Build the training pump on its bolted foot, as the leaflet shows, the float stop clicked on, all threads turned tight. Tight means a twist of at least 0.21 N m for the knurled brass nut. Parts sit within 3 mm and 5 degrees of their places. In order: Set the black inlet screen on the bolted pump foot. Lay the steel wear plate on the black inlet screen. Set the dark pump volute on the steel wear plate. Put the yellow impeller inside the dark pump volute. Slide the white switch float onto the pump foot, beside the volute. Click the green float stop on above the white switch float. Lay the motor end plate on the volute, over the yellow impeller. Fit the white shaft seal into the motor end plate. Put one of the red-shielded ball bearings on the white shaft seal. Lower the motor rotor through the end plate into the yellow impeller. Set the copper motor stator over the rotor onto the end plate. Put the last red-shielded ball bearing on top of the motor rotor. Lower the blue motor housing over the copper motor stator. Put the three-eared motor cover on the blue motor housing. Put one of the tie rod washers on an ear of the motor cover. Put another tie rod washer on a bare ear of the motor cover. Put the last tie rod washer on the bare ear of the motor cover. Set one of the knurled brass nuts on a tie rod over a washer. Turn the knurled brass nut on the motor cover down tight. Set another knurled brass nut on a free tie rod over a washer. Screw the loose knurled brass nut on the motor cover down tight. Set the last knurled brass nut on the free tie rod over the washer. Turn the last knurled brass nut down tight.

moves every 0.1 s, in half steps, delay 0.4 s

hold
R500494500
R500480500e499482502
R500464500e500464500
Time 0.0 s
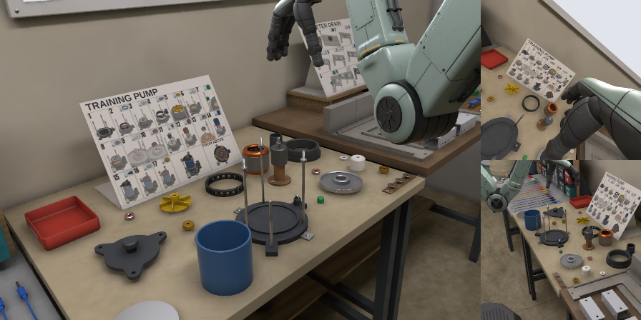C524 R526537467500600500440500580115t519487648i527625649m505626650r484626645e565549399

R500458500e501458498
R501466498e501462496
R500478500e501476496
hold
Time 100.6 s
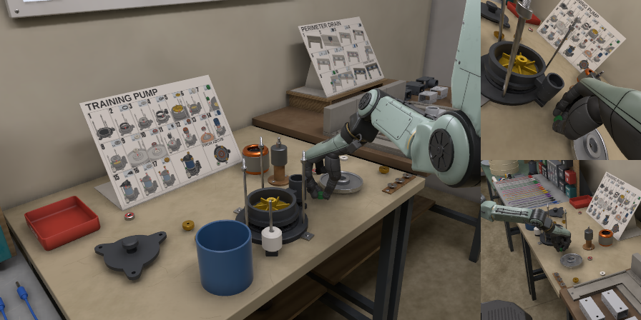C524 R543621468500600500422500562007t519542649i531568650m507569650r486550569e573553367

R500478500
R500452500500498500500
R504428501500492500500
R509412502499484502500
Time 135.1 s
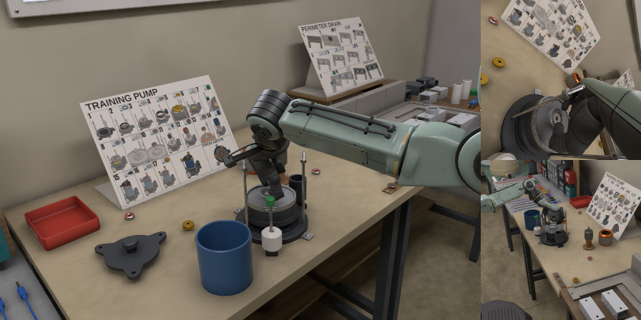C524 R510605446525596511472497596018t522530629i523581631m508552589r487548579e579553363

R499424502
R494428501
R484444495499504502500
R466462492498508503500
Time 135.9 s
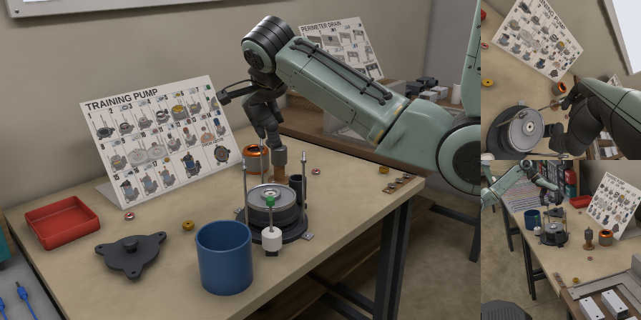C524 R508576445523597510474496596019t522530629i523583631m508552589r487548580e571553368

R419548472497522510500
R436552475498520509500
R460544483500512507500
R482530491498506506500
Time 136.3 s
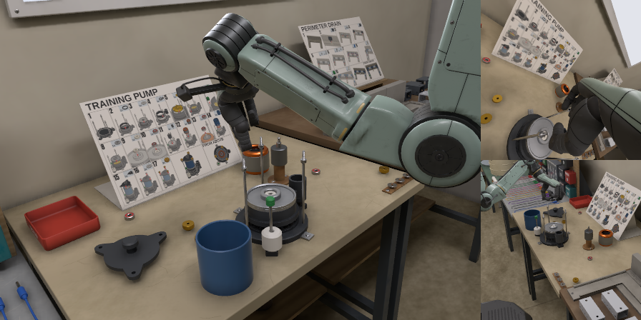C524 R491579440520598505489497599019t522530629i523583631m508552589r487548580e558552373

R495514496
R500504500
R500500500
hold
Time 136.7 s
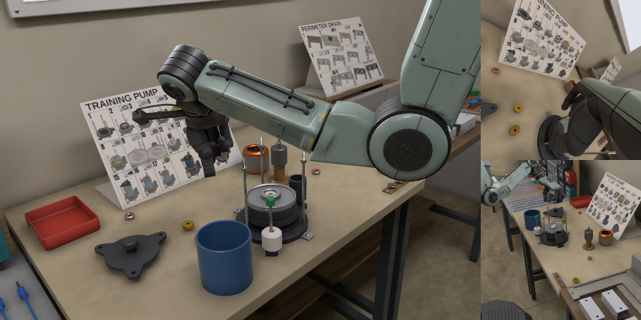C524 R478589436515599502501498600019t522530629i523583631m508552589r487548580e552551374

B501500500
B509500500
B521500500
B534500500
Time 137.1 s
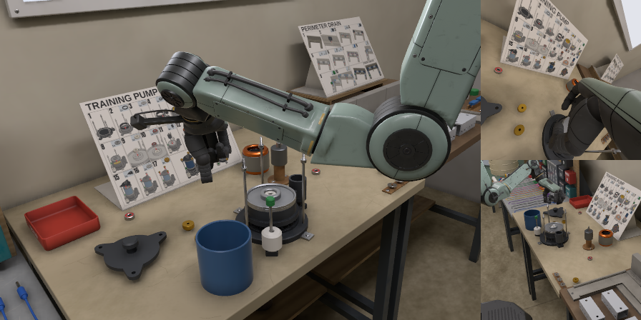C524 R478590435514599501502499600019t522530629i523583631m508552589r487548580e552551374

B543500500
B550500500
B552500499
B550500499
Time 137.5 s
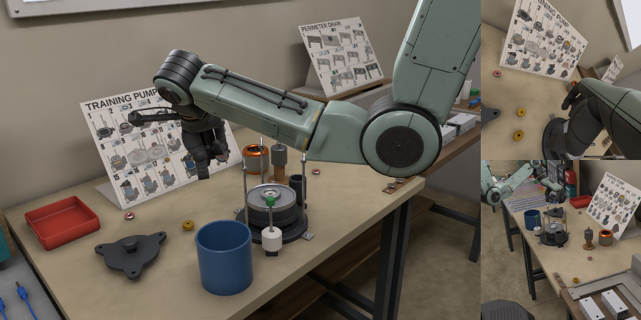C524 R474590442513599502502498600019t522530629i523583631m508552589r487548580e548551381

B545500500
B537500500
B526500500
B513500500
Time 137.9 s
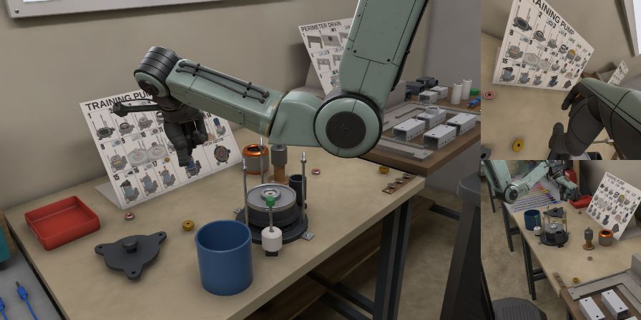C524 R461591461514599501502499600019t522530629i523583631m508552589r487548580e536551400

hold
hold
hold
hold
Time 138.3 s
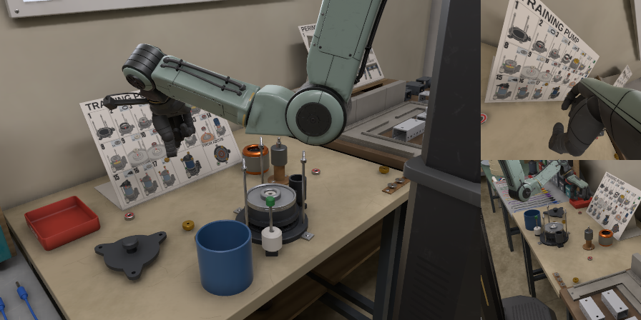C524 R454591472514599501502499600019t522530629i523583631m508552589r487548580e529551410

hold
hold
hold
hold
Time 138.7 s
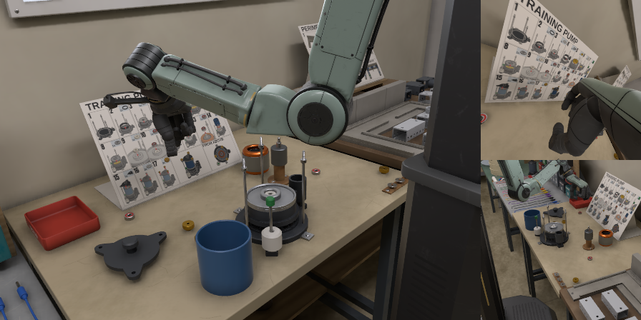C524 R455590471514599501502499600019t522530629i523583631m508552589r487548580e529551410

hold
R485512496499504502500
R467524490499508504500
R449536482500512507500
